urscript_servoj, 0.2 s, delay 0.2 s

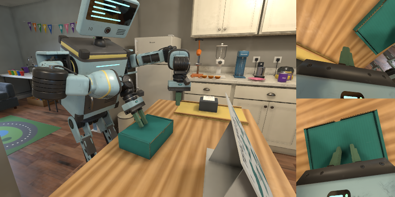R joints 111 30 -102 123 52 -79 92, 469 -78 940, 50 6 -86, 12 -99 0, 28. L joints 124 24 -105 83 103 -82 4, 548 122 1001, -1 -1 -100, -80 -60 2, 0. Torso joints 449. Base. Camera 892 -591 1274, -58 76 -30, 80 60 -1
servoj([1.9367, 0.5296, -1.7805, 2.1447, 0.9044, -1.3839, 1.6041]) # right
rq_move(190) # right
servoj([2.1628, 0.4267, -1.8276, 1.4572, 1.8045, -1.4287, 0.0625]) # left
rq_move(255) # left
set_torso([0.449])
set_base([0.000, 0.000, 0.0000])

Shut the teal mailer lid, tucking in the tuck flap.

servoj([1.9856, 0.5440, -1.7360, 2.0887, 1.0998, -1.3826, 1.4924]) # right
servoj([2.1950, 0.5460, -1.8659, 1.5480, 1.7929, -1.4119, 0.0281]) # left
rq_move(181) # left
set_base([0.000, 0.000, -0.0004])
